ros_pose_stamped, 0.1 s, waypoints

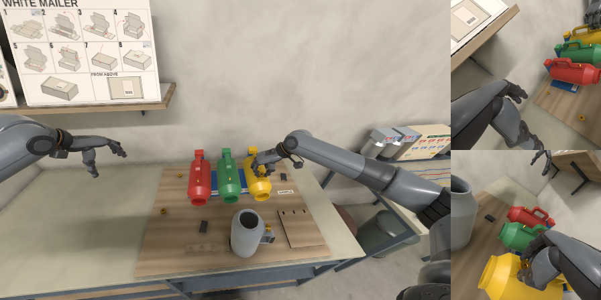R 557 -204 198, -1 0 -100, 32 95 0, 17, tips 16 29 123, 25 62 125, 6 63 124, -14 43 56. L 539 365 337, 0 0 -100, -91 42 0, 87, tips 17 5 123, 28 -98 125, 6 -99 125, -17 -99 121. Base. Head -5 41. Camera 134 -7 723, 75 -6 -66, -9 -100 0
right_pose: {position: {x: 0.5568, y: -0.2036, z: 0.1981}, orientation: {x: -0.160, y: -0.987, z: 0.002, w: 0.003}}
right_gripper: {position: 0.0168}
right_thumb: {thumb_x: 0.0162, thumb_y: 0.0295, thumb_z: 0.1231}
right_index: {index_x: 0.0249, index_y: 0.0624, index_z: 0.1247}
right_middle: {middle_x: 0.0056, middle_y: 0.0631, middle_z: 0.1245}
right_ring: {ring_x: -0.0136, ring_y: 0.0431, ring_z: 0.0562}
left_pose: {position: {x: 0.5386, y: 0.3645, z: 0.3373}, orientation: {x: -0.536, y: 0.844, z: 0.001, w: 0.003}}
left_gripper: {position: 0.0871}
left_thumb: {thumb_x: 0.0170, thumb_y: 0.0052, thumb_z: 0.1233}
left_index: {index_x: 0.0283, index_y: -0.0984, index_z: 0.1250}
left_middle: {middle_x: 0.0056, middle_y: -0.0985, middle_z: 0.1250}
left_ring: {ring_x: -0.0173, ring_y: -0.0989, ring_z: 0.1214}
base: {forward: 0.0000, left: 0.0000, turn_left: 0.000}
head: {pan: -0.086, tilt: 0.721}

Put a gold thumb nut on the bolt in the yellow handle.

right_pose: {position: {x: 0.5559, y: -0.2036, z: 0.1979}, orientation: {x: -0.283, y: -0.959, z: -0.003, w: 0.004}}
right_gripper: {position: 0.0040}
right_thumb: {thumb_x: 0.0152, thumb_y: 0.0295, thumb_z: 0.1231}
right_index: {index_x: 0.0249, index_y: 0.0634, index_z: 0.1247}
right_middle: {middle_x: 0.0056, middle_y: 0.0641, middle_z: 0.1245}
right_ring: {ring_x: -0.0135, ring_y: 0.0431, ring_z: 0.0561}
left_pose: {position: {x: 0.5387, y: 0.3641, z: 0.3372}, orientation: {x: -0.533, y: 0.846, z: 0.001, w: 0.003}}
left_gripper: {position: 0.0873}
left_thumb: {thumb_x: 0.0173, thumb_y: 0.0061, thumb_z: 0.1239}
left_index: {index_x: 0.0284, index_y: -0.0989, index_z: 0.1249}
left_middle: {middle_x: 0.0056, middle_y: -0.0983, middle_z: 0.1250}
left_ring: {ring_x: -0.0170, ring_y: -0.0992, ring_z: 0.1213}
base: {forward: 0.0009, left: 0.0000, turn_left: 0.000}
head: {pan: -0.068, tilt: 0.723}
